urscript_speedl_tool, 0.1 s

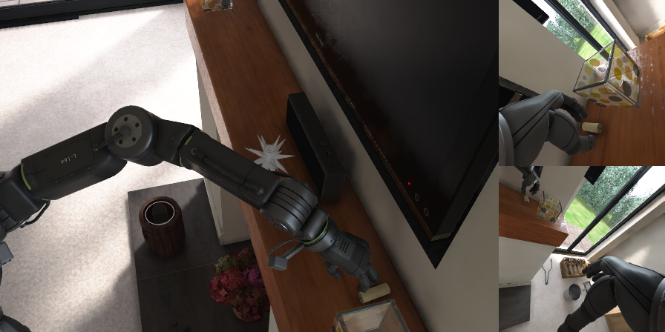R -268 650 221, 0 100 0, 86 0 -51, 81, tips 13 -10 103, 18 89 104, 3 90 105, -11 90 102, -24 88 86. L 176 746 409, 19 98 11, -88 12 45, 30, tips 13 -19 104, 20 -62 105, 5 -62 105, -8 -34 55, -18 -32 50. Camera 1873, 0 74 67, 100 0 0

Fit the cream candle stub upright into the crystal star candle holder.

speedl(in_tool([0.000, 0.000, 0.000, 0.00, 0.00, 0.00]), a=5) # right
rq_move(0) # right
set_thumb([0.000, 0.000, 0.000]) # right
set_index([0.000, 0.000, 0.000]) # right
set_middle([0.000, 0.000, 0.000]) # right
set_ring([0.000, 0.000, 0.000]) # right
set_little([0.000, 0.000, 0.000]) # right
speedl(in_tool([-0.026, -0.021, 0.041, 0.16, -0.23, 0.57]), a=5) # left
rq_move(147) # left
set_thumb([0.000, 0.000, 0.000]) # left
set_index([0.000, 0.000, 0.000]) # left
set_middle([0.000, 0.000, 0.000]) # left
set_ring([0.000, 0.000, 0.000]) # left
set_little([0.000, 0.000, 0.000]) # left
